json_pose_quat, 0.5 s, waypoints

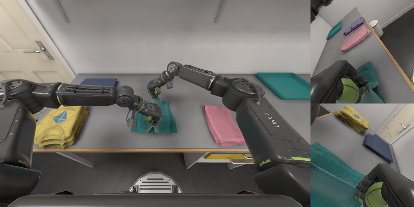R 571 9 886, 0 1 -100, 14 99 1, 1, tips 16 32 124, 21 49 125, 3 49 126, -13 47 121, -28 49 109. L 376 5 887, 0 -1 -100, -15 99 -1, 0, tips 15 -38 124, 21 -51 126, 4 -51 127, -13 -48 122, -28 -49 110. Base. Head 0 49. Camera 102 0 1355, 66 0 -75, 0 -100 0
{"right": {"position": [0.571, 0.009, 0.886], "rotation": [0.001, -0.072, -0.997, -0.005], "gripper": 0.001, "thumb": [0.016, 0.032, 0.124], "index": [0.021, 0.049, 0.125], "middle": [0.003, 0.049, 0.126], "ring": [-0.013, 0.047, 0.121], "little": [-0.028, 0.049, 0.109]}, "left": {"position": [0.376, 0.005, 0.887], "rotation": [0.001, -0.073, 0.997, -0.005], "gripper": 0.000, "thumb": [0.015, -0.038, 0.124], "index": [0.021, -0.051, 0.126], "middle": [0.004, -0.051, 0.127], "ring": [-0.013, -0.048, 0.122], "little": [-0.028, -0.049, 0.110]}, "base": [0.000, 0.000, 0.000], "head": [-0.001, 0.849]}

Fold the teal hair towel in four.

{"right": {"position": [0.575, 0.010, 0.845], "rotation": [0.000, -0.072, -0.997, -0.005], "thumb": [0.021, 0.078, 0.099], "index": [0.018, 0.023, 0.111], "middle": [0.006, 0.034, 0.117], "ring": [-0.013, 0.046, 0.121], "little": [-0.027, 0.049, 0.109]}, "left": {"position": [0.381, 0.003, 0.846], "thumb": [0.021, -0.079, 0.099], "index": [0.018, -0.026, 0.113], "middle": [0.005, -0.034, 0.117]}, "head": [0.001, 0.849]}
